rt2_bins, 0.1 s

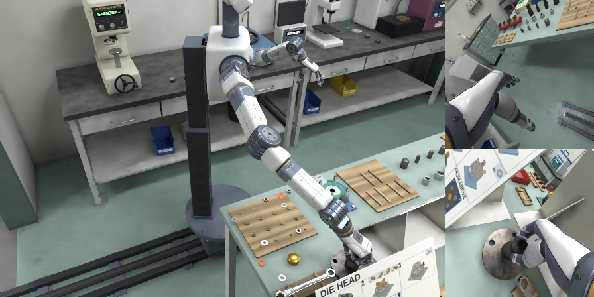R 496 -762 865, 1 0 -100, 91 -42 0, 26, tips 15 26 124, 24 66 125, 6 66 125, -10 40 59, -21 40 54. L 477 244 1016, 0 0 -100, -97 26 0, 96, tips 15 12 123, 21 -106 124, 4 -106 125, -13 -107 122, -28 -104 102. Base. Camera 72 -1501 1906, -3 79 -61, 100 3 -1

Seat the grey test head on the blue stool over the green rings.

0 128 128 128 128 128 128 227 128 130 127 128 127 128 128 128 128 127 129 128 128 128 128 128 128 128 128 128 128 0 128 128 128 128 128 128 128 128 128 128 128 128 128 128 128 128 128 128
